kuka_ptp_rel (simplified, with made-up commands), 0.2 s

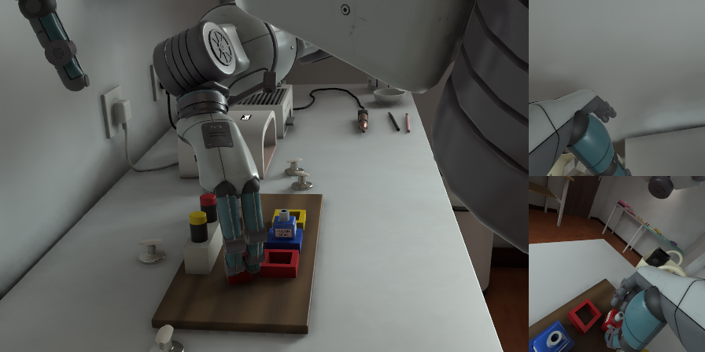R joints 87 57 -64 117 95 -62 -39, 594 -128 55, 0 4 -100, 3 100 4, 41, tips 22 27 153, 34 89 154, 9 89 154. L joints 116 24 -66 97 51 -97 62, 819 -22 309, 0 0 -100, -100 0 0, 119, tips 22 14 152, 30 -130 154, 6 -130 154. Torso joints 354. Camera 702 543 408, -20 -91 -35, -97 23 -4

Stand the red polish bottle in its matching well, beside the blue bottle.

R: PTP_REL {A1 -0.08, A2 -0.09, A3 -0.05, A4 -0.08, A5 -0.10, A6 0.07, A7 -0.03}
R: GRIP(41.2)
